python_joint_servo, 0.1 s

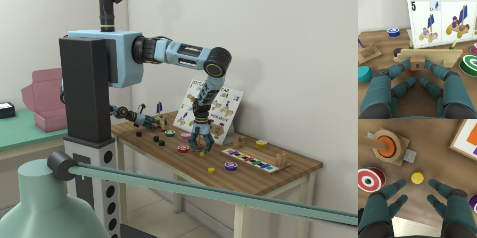R joints 72 84 -128 119 -128 45 -40, 258 -362 41, 0 0 -100, 3 -100 0, 42, tips 19 -29 131, 19 29 131, -19 29 131, -19 -29 131. L joints -1 23 -39 83 -140 4 -112, 480 66 29, 74 -53 -43, -58 -81 0, 22, tips 19 19 131, 19 -19 131, -19 -11 128, -19 12 129. Torso joints 792. Base. Camera -1201 -1148 719, 81 51 -30, 53 -85 0
right.servo_j([1.256, 1.470, -2.228, 2.083, -2.226, 0.792, -0.702])
right.gripper.move(0.042)
right.move_thumb(0.019, -0.029, 0.131)
right.move_index(0.019, 0.029, 0.131)
right.move_middle(-0.019, 0.029, 0.131)
right.move_ring(-0.019, -0.029, 0.131)
left.servo_j([-0.022, 0.404, -0.673, 1.449, -2.446, 0.061, -1.953])
left.gripper.move(0.022)
left.move_thumb(0.019, 0.019, 0.131)
left.move_index(0.019, -0.019, 0.131)
left.move_middle(-0.019, -0.011, 0.128)
left.move_ring(-0.019, 0.012, 0.129)
torso.move(0.792)
base.move(0.000, 0.000, 0.000)

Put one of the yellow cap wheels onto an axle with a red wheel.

right.servo_j([1.127, 1.407, -2.152, 2.016, -2.263, 0.742, -0.658])
right.gripper.move(0.043)
right.move_index(0.019, 0.029, 0.132)
left.servo_j([-0.024, 0.405, -0.672, 1.452, -2.446, 0.061, -1.953])
left.gripper.move(0.007)
left.move_thumb(0.019, 0.014, 0.130)
left.move_index(0.019, -0.011, 0.128)
left.move_middle(-0.019, -0.012, 0.129)
left.move_ring(-0.019, 0.012, 0.128)
